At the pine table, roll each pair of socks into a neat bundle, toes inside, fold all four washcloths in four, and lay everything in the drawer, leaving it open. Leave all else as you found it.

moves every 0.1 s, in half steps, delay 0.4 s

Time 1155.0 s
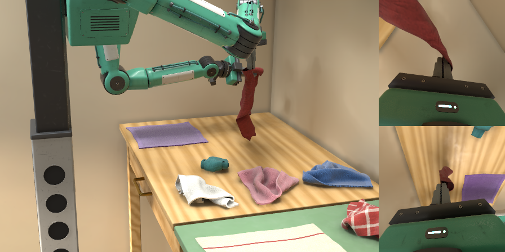C518 R558605748509599507409511461002e537564653 L570624808590521538493420560002e430619759

hold
hold
hold
hold
hold
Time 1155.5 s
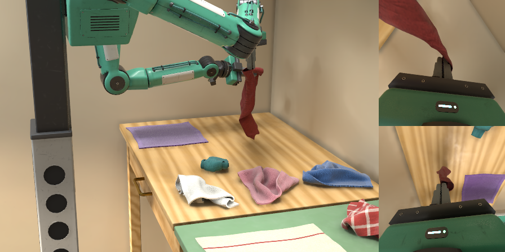C518 R558605748509599507409511461002e537564653 L570624808590521538493420560002e430619759

hold
hold
hold
hold
hold
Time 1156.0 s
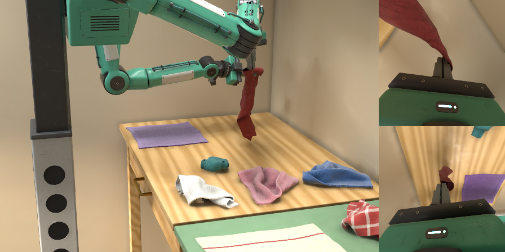C518 R558605748509599507409511461002e537564653 L570624808590521538493420560002e430619759

hold
hold
R496500498498488499500
R496502498496474498500
R497504501496468498500
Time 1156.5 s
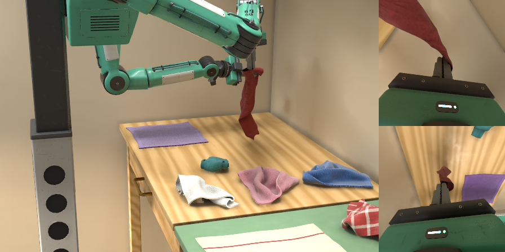C518 R558605748509599507409511461002e537564653 L570624808590521538493420560002e430619759

R497506501498468499500e505488503
R495510502498468499500
R496512500498470499500
R493516501498470499500
R493516501498468499500
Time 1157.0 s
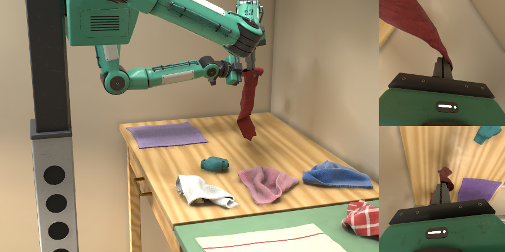C518 R557606748509599506417511445002e538563653 L570624808590521538493420560002e430619759

R491518500498472499500
R489520499497478501500
R478524499497488501500
R465530497499498502500
R453536495499502502500
